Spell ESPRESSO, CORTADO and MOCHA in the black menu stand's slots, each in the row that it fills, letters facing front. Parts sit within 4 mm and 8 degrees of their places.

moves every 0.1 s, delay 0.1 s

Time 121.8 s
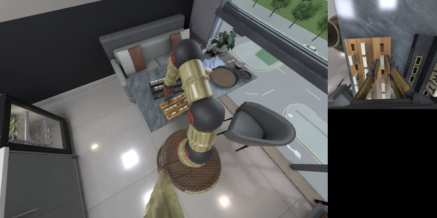C564 R509732384500600500450500587019e521569340

R501500499
hold
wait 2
R501498500500500500497
hold
hold
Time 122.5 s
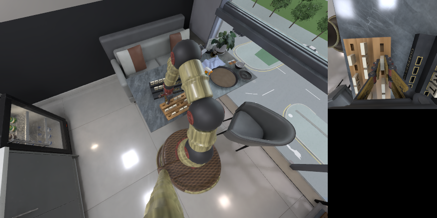C564 R509733384500600500450500587011e521569340

R500497499
R500493499
R501486499
R502478501500497500500
R503473507500485500500
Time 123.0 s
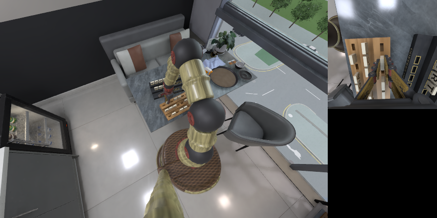C564 R509728384500600500449500586011e521566338

R504472515500472500500
R506477526499458500500
R508483535500449500500
R510492539500444500500
R510497541500443500500
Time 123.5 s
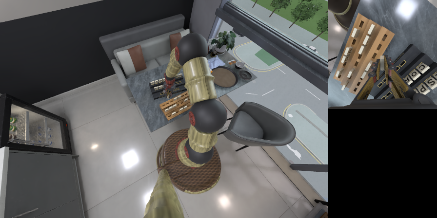C564 R512718399500600500404500529011e525564339

R510498541500442500500
R510498541501442500500
R510498540501443500500
R510498541501443500500
R509499541501443500500
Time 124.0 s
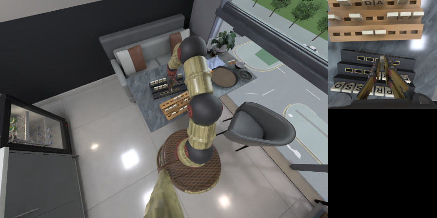C564 R517718420500600500426500433011e528572349

R509500541501442500500
R509502540501442500500
R509504537501444500500
R507506529501452500500
R505507520501463500500
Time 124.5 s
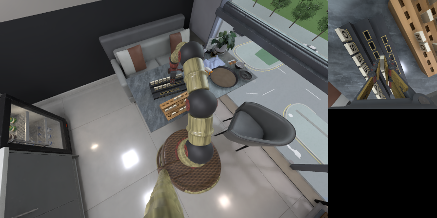C564 R521720439500600500514500401011e530584358

R502506509501478500500
R500504502501490500500
R500502500
hold
R500499499
